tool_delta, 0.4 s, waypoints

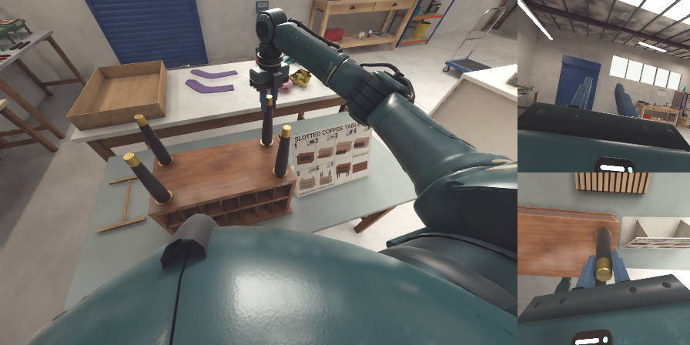R 32 326 536, 1 100 -1, 84 0 54, 27. L -392 -35 320, -17 -45 87, 98 0 20, 42. Base. Head -17 52. Camera 747, 0 79 61, 100 0 0

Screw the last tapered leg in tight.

R499497500500500602473 L499499499500500500500 B500500500 E500500
